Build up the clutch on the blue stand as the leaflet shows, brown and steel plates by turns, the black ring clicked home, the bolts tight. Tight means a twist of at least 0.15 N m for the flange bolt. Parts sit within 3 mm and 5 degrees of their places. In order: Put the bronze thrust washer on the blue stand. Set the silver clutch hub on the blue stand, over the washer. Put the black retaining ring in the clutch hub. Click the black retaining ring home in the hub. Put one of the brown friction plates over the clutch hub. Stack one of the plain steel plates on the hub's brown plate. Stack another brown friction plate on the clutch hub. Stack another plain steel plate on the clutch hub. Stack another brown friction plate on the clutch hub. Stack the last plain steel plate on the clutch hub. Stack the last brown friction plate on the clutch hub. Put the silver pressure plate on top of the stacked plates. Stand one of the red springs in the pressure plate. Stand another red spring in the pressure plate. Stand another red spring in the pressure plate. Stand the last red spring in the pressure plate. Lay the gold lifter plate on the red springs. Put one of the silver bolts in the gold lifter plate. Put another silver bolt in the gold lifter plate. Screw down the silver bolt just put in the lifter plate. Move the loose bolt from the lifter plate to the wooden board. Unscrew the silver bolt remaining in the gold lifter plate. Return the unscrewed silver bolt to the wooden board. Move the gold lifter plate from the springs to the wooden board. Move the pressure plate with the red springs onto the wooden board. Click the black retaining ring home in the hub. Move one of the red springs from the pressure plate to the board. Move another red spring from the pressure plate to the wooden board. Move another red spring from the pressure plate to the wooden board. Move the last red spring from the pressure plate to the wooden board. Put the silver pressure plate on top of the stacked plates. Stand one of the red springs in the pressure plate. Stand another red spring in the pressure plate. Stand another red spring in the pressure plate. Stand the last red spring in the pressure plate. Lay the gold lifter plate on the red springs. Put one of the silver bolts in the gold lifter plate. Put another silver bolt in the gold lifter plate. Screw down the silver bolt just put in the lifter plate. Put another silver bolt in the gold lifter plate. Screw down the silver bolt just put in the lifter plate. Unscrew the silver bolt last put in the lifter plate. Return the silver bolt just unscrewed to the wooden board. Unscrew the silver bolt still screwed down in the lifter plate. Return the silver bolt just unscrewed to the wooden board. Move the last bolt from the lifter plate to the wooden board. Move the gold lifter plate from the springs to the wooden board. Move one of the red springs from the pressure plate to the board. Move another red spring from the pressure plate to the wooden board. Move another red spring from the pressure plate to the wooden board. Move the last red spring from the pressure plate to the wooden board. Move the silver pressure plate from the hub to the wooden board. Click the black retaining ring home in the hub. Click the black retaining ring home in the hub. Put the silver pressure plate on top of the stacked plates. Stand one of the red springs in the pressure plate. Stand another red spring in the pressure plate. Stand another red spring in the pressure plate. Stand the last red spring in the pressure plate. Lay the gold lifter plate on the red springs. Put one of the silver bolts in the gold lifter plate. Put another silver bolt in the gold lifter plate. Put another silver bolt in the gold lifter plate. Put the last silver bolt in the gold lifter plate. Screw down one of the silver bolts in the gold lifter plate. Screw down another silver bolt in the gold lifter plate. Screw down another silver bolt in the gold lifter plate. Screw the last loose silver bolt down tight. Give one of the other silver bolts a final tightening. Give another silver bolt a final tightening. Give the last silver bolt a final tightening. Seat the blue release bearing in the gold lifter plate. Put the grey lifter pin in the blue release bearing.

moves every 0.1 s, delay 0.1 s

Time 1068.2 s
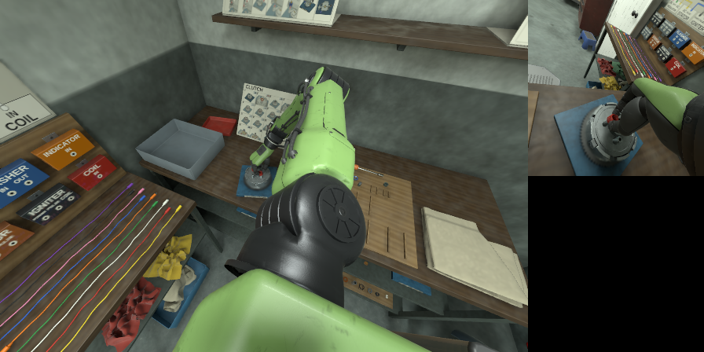C552 R500658378500600500413500451004t514534624i515561626m507545566r490541559e539554353 E434552

R500505500e500505500
R499504500e500505500
R499504500e500505500
R500504500e500504500
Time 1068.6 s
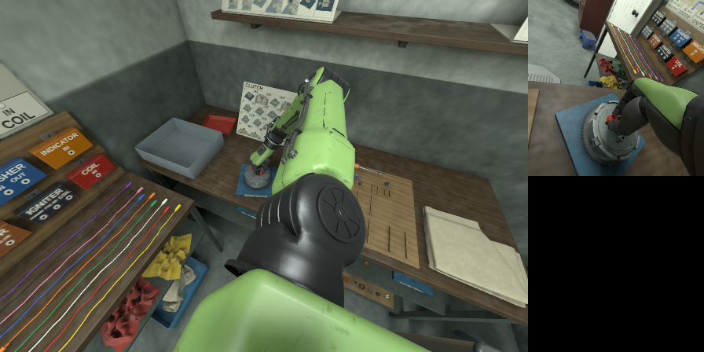C552 R500658377500600500413500451004t515533624i516560625m507545566r490541559e539554353 E434552

R500504500e500504500
Re500503500
R499502500
hold
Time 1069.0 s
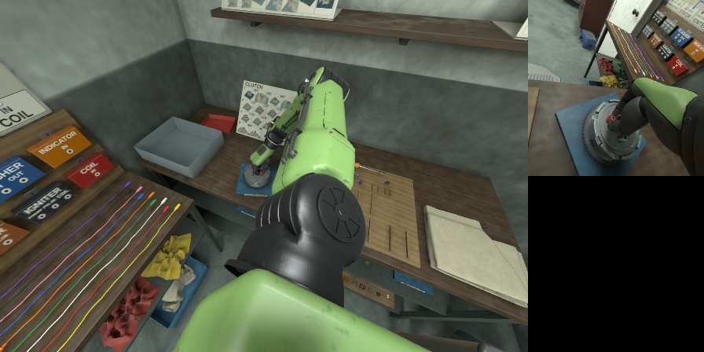C552 R500658377500600500413500451004t516533624i516560625m507545566r490541559e539554353 E434552

hold
hold
Rt500504499i500497499
Rt500501500i500499500
Rt500499500i500501500
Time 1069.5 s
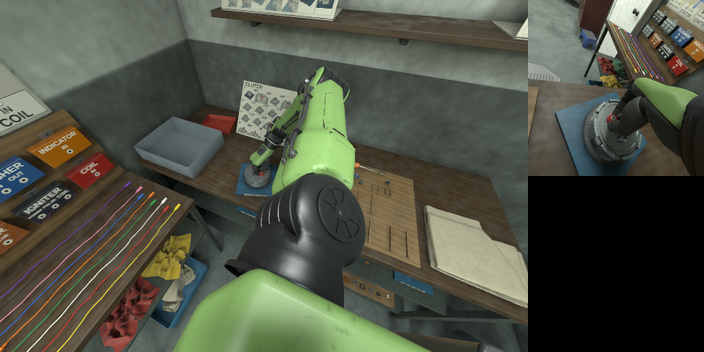C552 R500658377500600501413500451005t516532625i516560625m507545566r490541559e539554353 E434552

Rt500497500i500503500
Rt500496500i500504500
Rt500496500i500505500m500500502r500500502
Rr500499504
